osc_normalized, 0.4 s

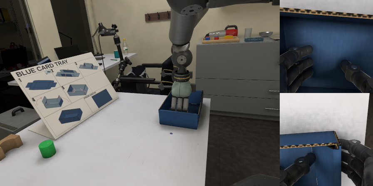R 515 -64 770, 0 0 -100, 2 -100 0, 35, tips 0 -27 144, 23 26 146, 0 25 146, -23 25 146. L 478 73 761, 0 0 -100, 2 -100 0, 46, tips 0 33 145, 23 -31 147, 0 -30 147, -23 -31 147. Base. Camera 344 723 1127, 41 -83 -37, -91 -41 -9

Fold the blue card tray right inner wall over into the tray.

[0.001, -0.050, -0.015, -0.145, -0.006, 0.001, 0.85, 0.000, 0.044, -0.007, 0.000, -0.035, -0.004, 0.000, -0.037, -0.004, 0.000, -0.039, -0.002, 0.001, 0.002, -0.001, 0.000, 0.000, 0.000, 0.29, 0.000, 0.000, 0.000, 0.000, 0.000, 0.000, 0.000, 0.000, 0.000, 0.000, 0.000, 0.000, 0.000, 0.000, 0.000]
